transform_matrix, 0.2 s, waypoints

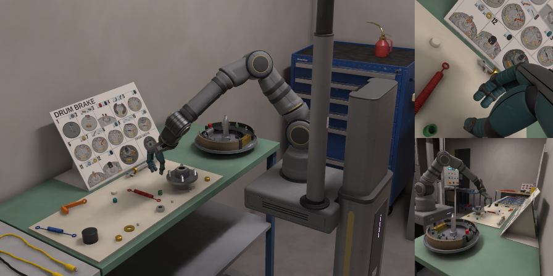R 444 297 946, 0 0 -100, 99 -16 0, 24, tips 12 21 104, 20 57 106, 5 57 105. Base. Camera -597 1422 1689, 55 -74 -38, -81 -58 -3
matrix: 0.163 0.987 -0.002 0.444 0.987 -0.163 0.000 0.297 0.000 -0.002 -1.000 0.946; gripper: 0.024; thumb: 0.012 0.021 0.104; index: 0.020 0.057 0.106; middle: 0.005 0.057 0.105
base: 0.000 0.000 0.000

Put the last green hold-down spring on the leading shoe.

matrix: 0.187 0.982 -0.004 0.417 0.982 -0.187 0.000 0.318 -0.001 -0.004 -1.000 0.930; gripper: 0.023; thumb: 0.013 0.021 0.104; index: 0.021 0.058 0.106
